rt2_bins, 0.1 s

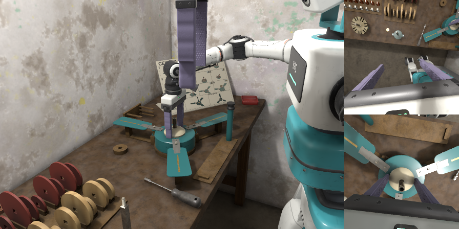R 523 -276 85, 0 0 -100, 26 97 0, 90. L 362 252 493, 0 0 -100, 0 -100 0, 128. Base. Camera 289 736 626, 21 -89 -41, -97 -22 -3

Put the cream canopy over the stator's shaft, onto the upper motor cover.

0 128 128 128 128 128 128 44 128 128 128 128 128 128 0 128 128 128
